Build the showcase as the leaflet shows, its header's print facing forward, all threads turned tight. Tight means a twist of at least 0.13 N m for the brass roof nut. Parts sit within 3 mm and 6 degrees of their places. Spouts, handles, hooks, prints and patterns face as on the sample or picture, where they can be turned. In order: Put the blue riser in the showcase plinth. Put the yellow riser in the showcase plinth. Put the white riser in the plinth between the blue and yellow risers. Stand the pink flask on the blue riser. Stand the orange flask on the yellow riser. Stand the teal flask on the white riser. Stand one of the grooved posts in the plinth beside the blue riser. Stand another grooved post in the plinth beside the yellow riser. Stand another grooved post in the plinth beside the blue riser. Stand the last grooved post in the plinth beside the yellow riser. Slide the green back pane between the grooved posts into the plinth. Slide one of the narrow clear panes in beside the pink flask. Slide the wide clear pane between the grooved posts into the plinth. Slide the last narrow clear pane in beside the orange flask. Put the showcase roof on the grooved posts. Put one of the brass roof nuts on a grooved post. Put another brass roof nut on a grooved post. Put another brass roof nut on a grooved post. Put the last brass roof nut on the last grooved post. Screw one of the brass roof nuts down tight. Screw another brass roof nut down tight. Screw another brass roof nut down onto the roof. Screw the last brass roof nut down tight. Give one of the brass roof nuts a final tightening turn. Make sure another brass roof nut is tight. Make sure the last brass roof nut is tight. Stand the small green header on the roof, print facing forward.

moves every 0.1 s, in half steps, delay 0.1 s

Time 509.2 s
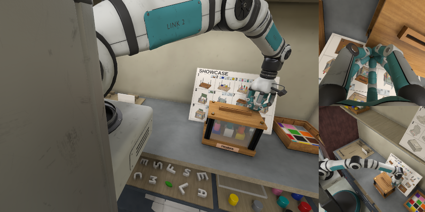C527 R616578406500600500442500582007t500488645i510496645m507508644r494510645l488497645e533486353

R498496496500606500500
R498496496500604500500
R498496496500604500500
R498496496500604500500
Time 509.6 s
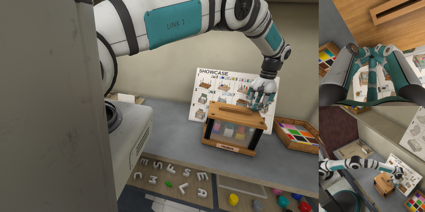C527 R616578406500600500517500599007t500488645i510496645m507508645r494510645l488497645e533486353

R498496496502604501500
R498496496502604501500t500512493i483507488m487487488r508482487
R498496496500606500500
R498496496500606500500
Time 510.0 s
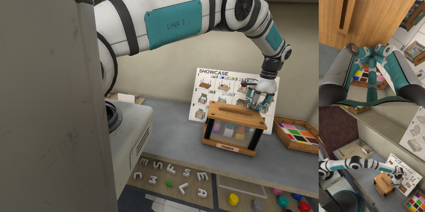C527 R616578406500600501582500558007t500488645i510496645m507508645r494510645l488497645e533487353

R498496496500604500500m486488488r507482488l519504488
R498496496500604500500
R498496496500604500500
R496496495500606500500
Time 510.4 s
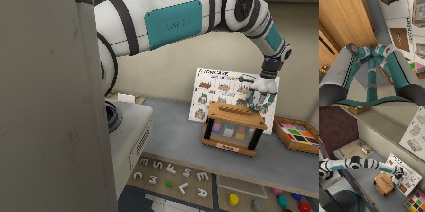C527 R616578406500600500599500483007t500488645i511497645m507509645r493510645l488496645e533487353

R495496497500606500500t500511493i484506489m488488489
R495496497501604498500
R495496497501604498500
R497496498500604500500
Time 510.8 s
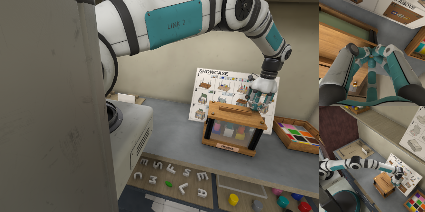C527 R616578406500600500557500418007t500488645i511497645m507509645r493510645l488496645e533486353

R497496498500604500500
R497496498500606500500
R497496498500606500500i485505489m488490490r506484489l517504489
R497496498500604500500t500509495i488504492m490492492r505486491l515503491
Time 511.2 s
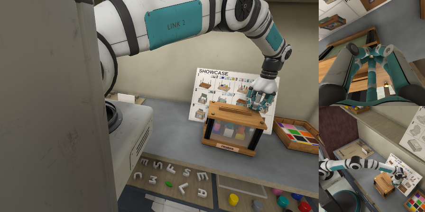C527 R616578406500600500482500402007t500488645i511497645m507509645r493510645l487497645e533487353

R497496498500604500500t500508495i489503493m491493493r504487492l514502492
R497496498500578500500t500510494i486504491m489490491r506484490l517502490
R497496498501536498500t500511493i484505489m488489489r507483488l519503488
Rt500510494i486504491m489490491r507485490l517503490
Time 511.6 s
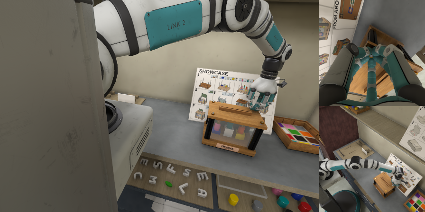C527 R616578406500600501427500431007t500488645i511497645m506509645r492510645l487497645e533487353

R497496498498500499500t500509495i488503493m491492493r505487492l515502492
Rt500511494i486504491m490490492r507485490l517503490
Rt500509495i488503492m491492493r506487492l515503491
R497496500500498500500t500504498i494501497m496496497r503494497l507501497
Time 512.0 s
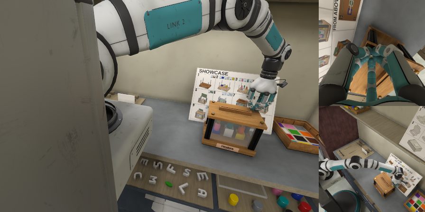C527 R616578405500600500427500432007t500488645i511497645m506509645r492509645l487496645e533486353

R497494500500496500500t500500499i500500499m500500499r500500499l501500500
R496492499500488500500t500499500i501500500m500501500r500501500l499500500
R497492498500480500500
R497492498500456500500t500499500i501500500m500500499r499500500l499500500
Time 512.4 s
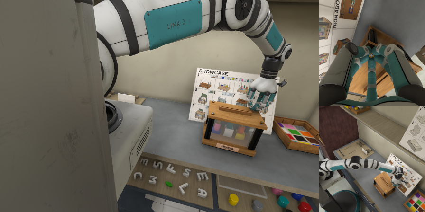C527 R616577406500600500431500427011t500486645i512496645m507511645r492511645l486496646e533486353

R497496498500422500500t500499500i501499500m501501500r499501500l499499500
R498498499500402500500t500498500i502499500m501501500
R498498499500398500500m501501500
R497498498500396500500i502499500m501501500r499501500l499500500
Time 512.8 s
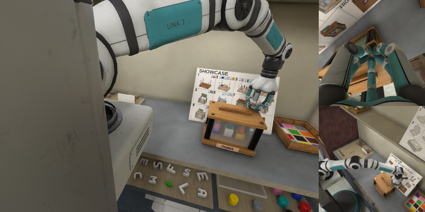C527 R616577406500600500483500401013t500484645i514496645m507511645r491512645l485495646e533487353

R497498498500394500500t500499500i503499500m502502501r499502500l498500500
R497496498501396498500t500498501i503499501m503503502r499503501l498499501
R497496498501396498500
R497496498500396500500t500498501m502502501r499502501l499499501
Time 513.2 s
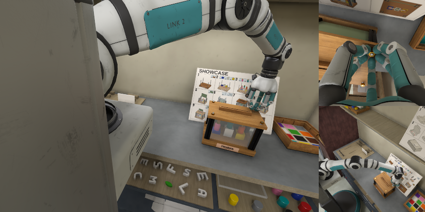C527 R616577406500600500558500419018t500483646i517495646m510513646r490514646l483495646e532486353

R498498499500396500500
R498498499500396500500l499500500
R497496498500396500500
R496496499500396500500
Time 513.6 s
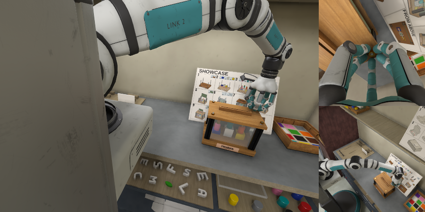C527 R616577406500600500599500483021t500481647i517495646m511515647r489515646l483494647e533486353

R497498500500396500500
R498498499498394499500
R497498498498394499500
R497498498500396500500
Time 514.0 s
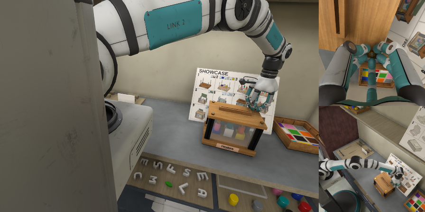C527 R616577406500600500581500558021t500481647i517495646m511515647r489515646l482494647e533487353

R497498498500396500500
R497496498500396500500
R496496499500396500500
R498496499500396500500
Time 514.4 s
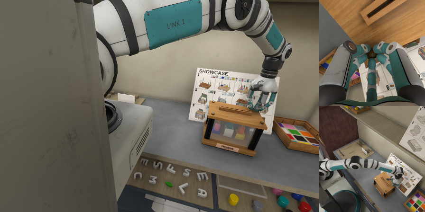C527 R616577406500600500516500599021t500481647i517495646m511515647r489515646l482494647e533486353

R498498499500396500500
R497498498500396500500
R497498498501396498500
R497496498501396498500
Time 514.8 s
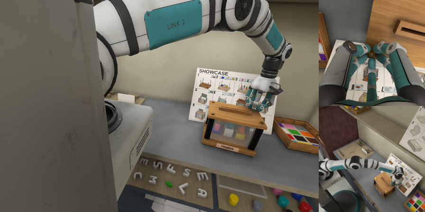C527 R616577406500600500442500581021t500481647i517495646m511515647r489515646l482494647e533487353

R497496498500396500500
R498496499500394500500
R498498499500394500500
R497498498500396500500
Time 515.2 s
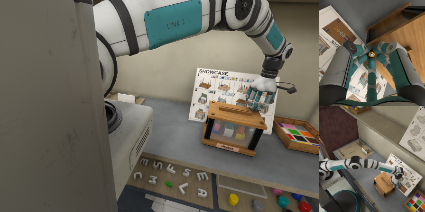C527 R616577406500600500403500526021t500481647i517495646m511515647r489515646l482494647e533486353

R496498499501410498500
R496498499501448498500
hold
R498496499500498500500
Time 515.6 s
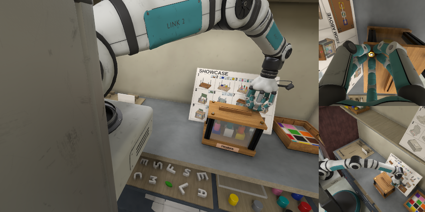C527 R616577406500600501407500464021t500481647i517495646m511515647r489515646l482494647e532486353

hold
hold
R497500498500504500500t500502500i499500500m499498500r501498500l503501500
R497504498500508500500t500505500i496501500m497496500r503496500l505501500
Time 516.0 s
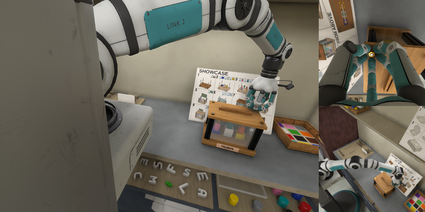C527 R616577406500600501407500465021t500481647i517495646m511515647r489515646l482494647e533486353

R498504499500514500500t500505500
R498500499500526500500t500504500i496501500m497497500r503496500l504501500
R497500498500558500500t500504498i494502497m496495497r504495497l507502497
R497500498500588500500t500510494i486505492m490487491r509487491l515505491
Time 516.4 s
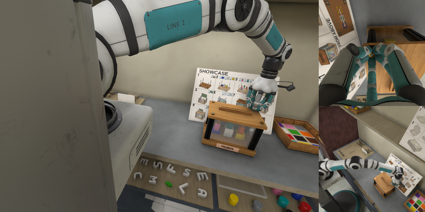C527 R616577406500600501402500481011t500486647i513495646m509511647r492511647l487496647e533487353

R497500498500602500500t500513492i483506489m489485488r510485488l518505488
R497500498500604500500t500510494i487505492m491488491r508488491l514504491
R497498498500606500500t500508495i489504492m492490492r507490492l513502492
R497498498500606500500i489504493r506490494l512502493
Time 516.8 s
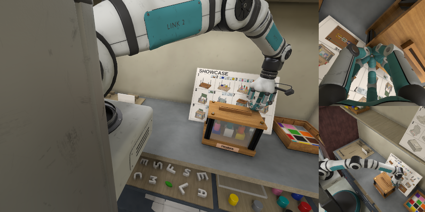C527 R616578406500600501415500553008t500488645i512496645m507510646r493510645l489497646e533487353

R497498498500604500500m493490493r506490493
R497498498500604500500t500509495i488505492m492489492r507489492l513502492
R497498498500604500500
R497498498500604500500l514501492
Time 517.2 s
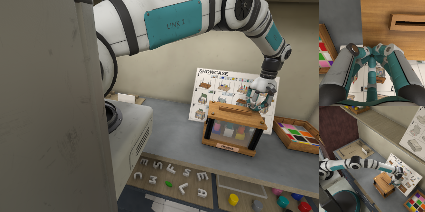C527 R616578406500600500478500598008t500488645i512496645m507510645r493510645l489497645e533486353

R497498498500606500500
R497498498500606500500
R497498498500604500500
R497498498502604501500
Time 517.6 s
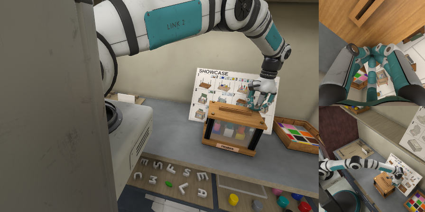C527 R616578406500600500545500589008t500488645i512496645m507510645r493510645l489497645e533487353

R497498498502604501500
R497498498500604500500
R497498498500604500500
R497498498501606498500i487505491m491488491
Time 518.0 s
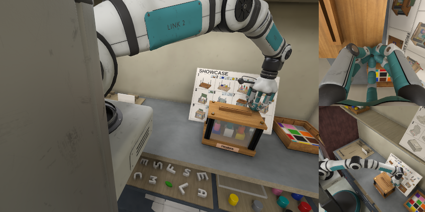C527 R616578406500600500598500522008t500488645i512496645m508510645r493510645l489497645e533487353

R497498498500606500500
R497498498500604500500
R497498498500604500500
R497498498500604500500i486505492l514501492
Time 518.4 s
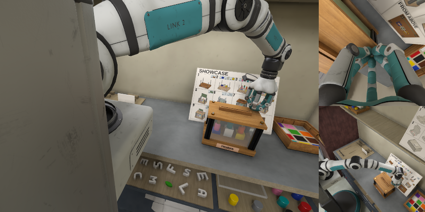C527 R616578406500600500584500446008t500488645i512496645m508509645r494509645l489497645e533487353

R498498499500604500500t500510494l515501491
R498498499500606500500
R498498499500606500500
R498498499500604500500
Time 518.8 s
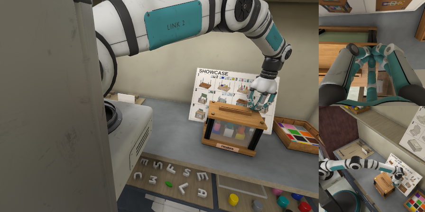C527 R616578406500600500521500402008t500488645i512496645m508509645r493509645l489496645e533487353

R497498498498604499500
R497498498498604499500
R498498499501604498500
R497498498501578498500
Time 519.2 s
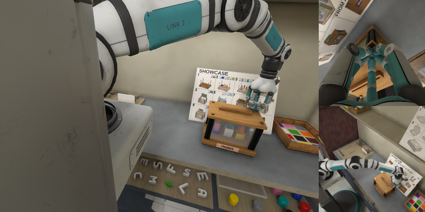C527 R616578406500600500446500416008t500488645i512496645m507510645r493509645l489496645e533487353

R497498498500536500500i486505491m492488491r508491493l514501491
hold
hold
R498496496500496500500t500507496i490504494m494491494r505493495l510501494
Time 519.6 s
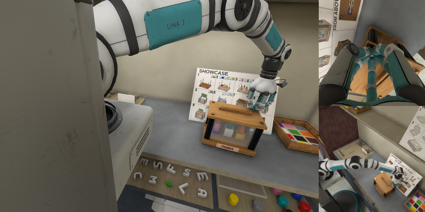C527 R616578406500600500427500432008t500488645i512496645m508509645r493509645l489496645e533487353

R500494497500492500500t500502499i497501499m498497499r502498499l503500499
R498492499500486500500t500499500i501500500m500501500r500501500l500501500
R497492498500474500500m501500500l500500499
R497492498501442498500t500499499i501500499m501500499r500500499l500500499
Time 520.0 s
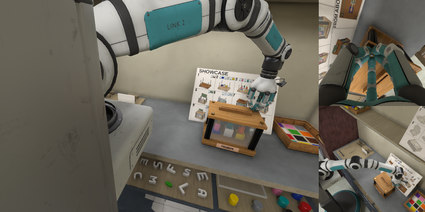C527 R616577406500600500433500426011t500486646i513496646m508511646r492510646l488496646e533487353

R497496498501412498500m501501499r500501499l499500499
R498496499500398500500t500498500i503499500m502502500r498502500l497499500
R498496499500396500500i502499500
R498498499500396500500t500498501i502499501m501502501r498502501l497499501
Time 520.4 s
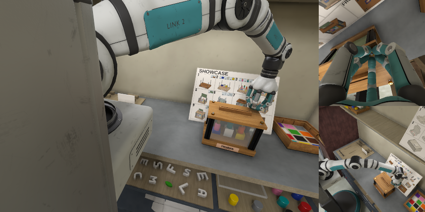C527 R616577406500600500491500400013t500485645i514495645m509512645r492511645l486495645e533486353

R497498498500396500500t500498501i502499501m501502501r498502501l497499501
R496498499500396500500t500498501m501503501r498502501
R496498499500396500500t500498501i502500501r499502501
R497498498500394500500r499502501
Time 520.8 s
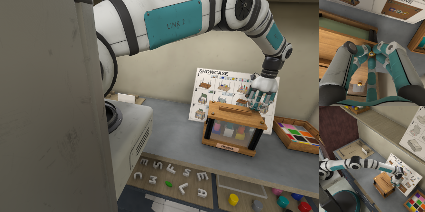C527 R616577406500600500564500423018t500483646i516494646m510514646r490513646l483494646e533486353

R498496499500394500500l499500500
R498496499501396498500t500499500
R497498498501396498500
R497498498500396500500
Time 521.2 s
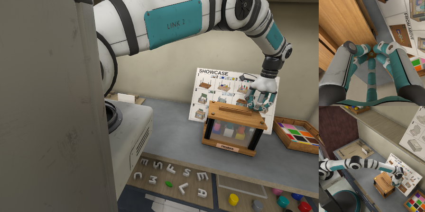C527 R616577406500600501600500491021t500481647i517495646m511515647r489515647l482494646e533486353

R497496498498396499500
R498496499500396500500
R496496499500396500500
R497498498500396500500
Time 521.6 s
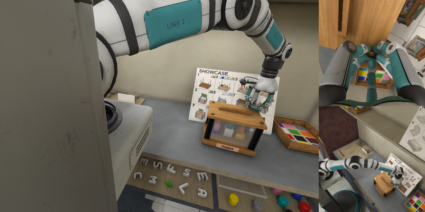C527 R616577406500600500577500564021t500481647i517495646m511515647r489515647l482494646e533486353

R497498498500396500500
R498498499500396500500
R498498499500394500500
R497498498498394499500
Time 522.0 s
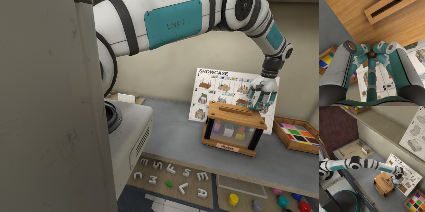C527 R616577406500600500509500600021t500481647i517495646m511515647r489515647l482494646e533487353

R497498498501396498500
R496496499501396498500
R497496498500396500500
R497496500500396500500
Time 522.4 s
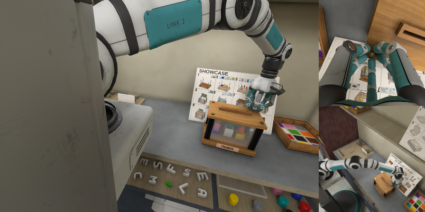C527 R616577406500600500435500576021t500481647i517495646m511515647r489515647l482494646e533486353

R498498499500396500500
R497498498500396500500
R497498498500396500500
R497498498501396498500
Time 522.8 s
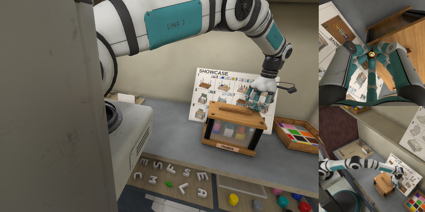C527 R616577406500600500400500509021t500481647i517495646m511515647r489515647l482494646e533487353

R497498498501422498500
R498496499500464500500
hold
hold
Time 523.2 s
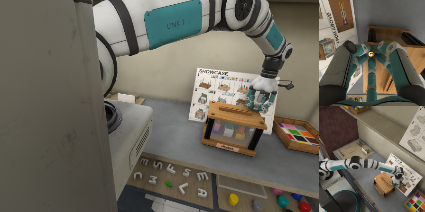C527 R616577406500600500407500464021t500481647i517495646m511515647r489515647l482494646e533487353

hold
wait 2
R494496498
hold
hold
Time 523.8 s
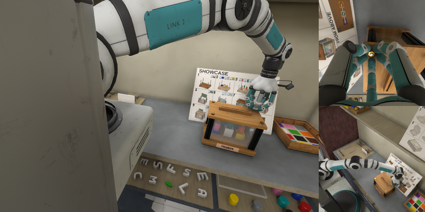C527 R616577406500600500407500464021t500481647i517495646m511515647r489515647l482494646e533486353

hold
R498500499501504498500t500502500i498500500m499498500r501498500l501500500
R498504499501508498500t500505500i496501500m497496500r503496500l504501500
R498504499500514500500t500505500i495501500m497496500
R498502499500526500500t500505500m497497500r503497500l504502500
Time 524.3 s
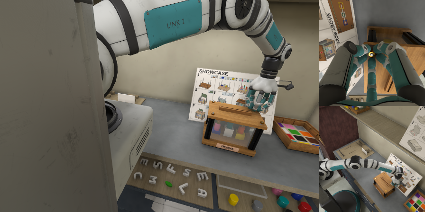C527 R616577406500600501406500466019t500482647i517495647m510514647r489514647l483494646e532486353

R498502499500558500500t500502499i497501499m498498499r502498499l502501499
R497502498500588500500t500506496i492503495m494492495r505492495l508503495
R497502498500602500500t500510494i487505491m491488491r508487491l513504492
R498500499500606500500t500508496i489504493m492490493r506488493l511503494
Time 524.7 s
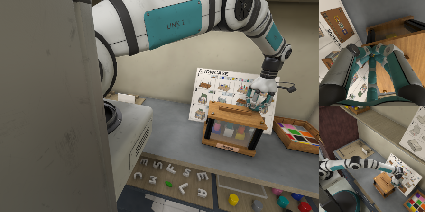C527 R616578406500600500400500507010t500487646i512496646m508510646r493511646l487496645e533487353

R498500499500606500500t500509495i488505493m491490492r507487492l512504493
R497500498500604500500r507487491
R497500498500604500500i489504493r507488492l510504494
R498500499500606500500t500508496i490504494m492491493r506489493
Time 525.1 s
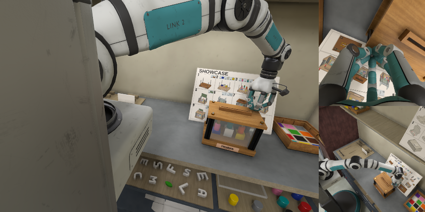C527 R616578406500600500435500576008t500488646i511496645m507509646r493511646l488496645e533487353

R498500499500606500500
R497500498500604500500
R497500498500604500500l509504495
R497500498500604500500t500507496
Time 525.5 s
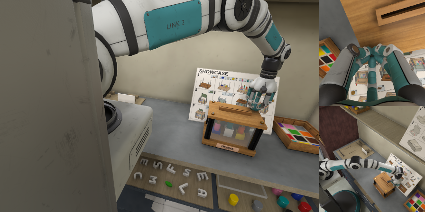C527 R616578406500600500507500600008t500488646i511496645m507509646r493510646l488496645e533487353

R497500498500604500500m492492494l509503495
R498500496502606501500i491504495r505490494
R498500496502606501500l508503495
R497500498500604500500
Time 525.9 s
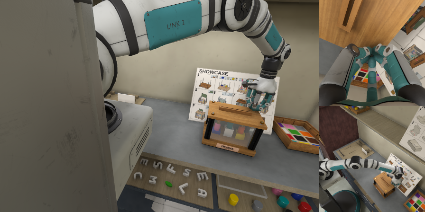C527 R616578406500600500576500565008t500488646i511496645m507509646r493510646l488496645e533487353

R497500498500604500500t500506496
R497500498500604500500m493492494
R497500498500604500500
R497500498500604500500t500508496i490504494m492491493r506489493l509504495
